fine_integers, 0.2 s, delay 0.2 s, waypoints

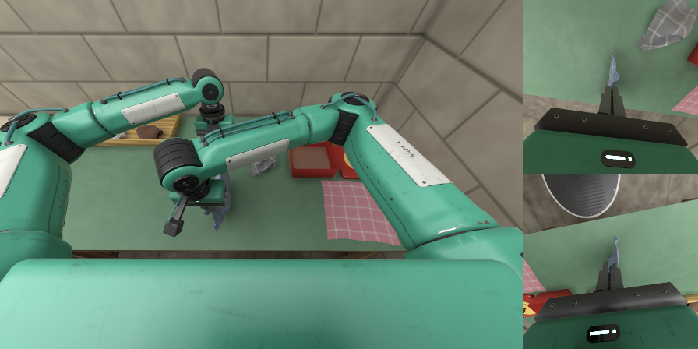R 331 143 221, 8 1 -100, 0 100 1, 3. L 541 142 222, -15 0 -99, 0 -100 0, 2. Base. Head 0 54. Camera 129 2 662, 58 0 -81, 0 -100 0
33115,14332,22050,6,30610,104,264,54091,14244,22167,-31316,46,2298,199,0,0,0,22,9485

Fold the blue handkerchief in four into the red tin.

33121,11332,20050,129,30583,21,500,54098,11244,20167,-31239,-44,2312,0,7,-65,0,30,9484
